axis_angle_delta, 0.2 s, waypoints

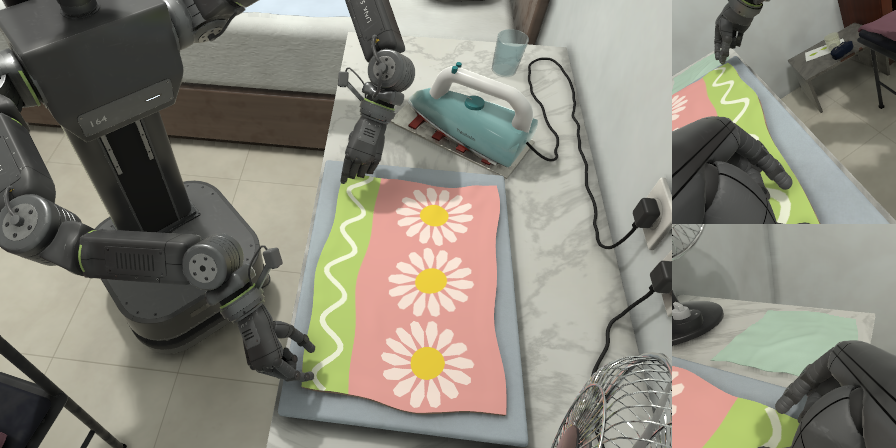R 765 -20 815, 45 55 -71, 78 -63 0, 17, tips 13 18 104, 13 60 106, 5 36 63, -8 34 56, -18 33 50. L 500 263 815, -20 -17 -97, -64 77 0, 17, tips 13 -18 104, 13 -60 106, 5 -36 63, -8 -34 56, -18 -33 50. Camera 1042 -182 1555, -48 37 -79, 61 79 0

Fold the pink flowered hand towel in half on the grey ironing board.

right position: 0.0 0.0 -1.9; rotation: 0.30 0.95 0.07 0.1; gripper: 1.7; thumb: 0.0 0.0 0.0; index: 0.0 0.0 0.0; middle: 0.0 0.0 0.0; ring: 0.0 0.0 0.0; little: 0.1 0.0 0.0
left position: 0.1 0.0 -1.8; rotation: -0.04 -0.96 0.29 0.1; thumb: 0.0 0.0 0.0; index: 0.0 0.0 0.0; middle: 0.0 0.0 0.0; ring: 0.0 0.1 0.0; little: 0.0 0.0 0.0
